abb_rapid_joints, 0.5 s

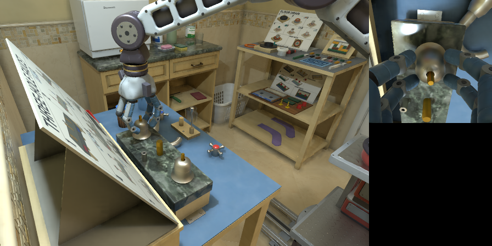R joints 42 51 62 0 67 133, 813 -481 117, -1 0 -100, -100 -9 1, 34, tips 18 -25 146, 18 25 146, -18 25 146, -18 -24 146. Torso joints 404. Base. Camera 1054 41 467, -52 -68 -52, -81 59 3
MoveAbsJ [42.2,51.0,62.2,-0.2,67.1,132.5], vmax, fine, tool0;
g_MoveTo 33.9;
Set_thumb [18.5,-25.0,146.0];
Set_index [18.4,24.9,146.3];
Set_middle [-18.4,25.3,145.9];
Set_ring [-18.4,-23.7,146.1];
Set_torso [404.2];
Set_base [0.0,0.0,0.0];

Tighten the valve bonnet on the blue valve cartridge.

MoveAbsJ [42.2,51.0,62.2,-0.1,67.0,74.4], vmax, fine, tool0;
g_MoveTo 35.9;
Set_thumb [18.4,-25.4,146.0];
Set_index [18.4,25.8,146.2];
Set_middle [-18.4,26.5,145.9];
Set_ring [-18.4,-25.8,146.0];
Set_base [0.0,0.2,0.0];
